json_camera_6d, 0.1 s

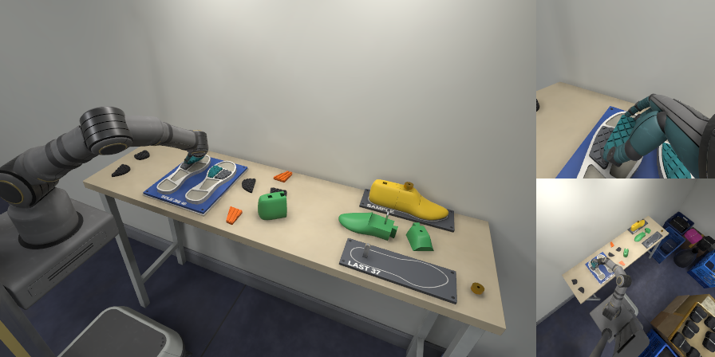R -279 -81 1165, -54 49 68, 46 -51 73, 42, tips 13 3 105, 12 78 106, 6 37 53. Base. Camera 662, 1 -82 -57
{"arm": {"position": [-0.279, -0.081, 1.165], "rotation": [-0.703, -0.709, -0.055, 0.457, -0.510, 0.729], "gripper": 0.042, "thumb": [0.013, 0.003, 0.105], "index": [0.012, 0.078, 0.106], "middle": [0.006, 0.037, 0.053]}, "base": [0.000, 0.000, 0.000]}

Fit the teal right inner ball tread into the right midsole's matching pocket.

{"arm": {"position": [-0.269, -0.061, 1.163], "rotation": [-0.727, -0.678, -0.108, 0.376, -0.524, 0.764], "gripper": 0.027, "thumb": [0.013, 0.014, 0.105], "index": [0.013, 0.067, 0.107], "middle": [0.006, 0.037, 0.053]}, "base": [0.000, 0.000, 0.000]}
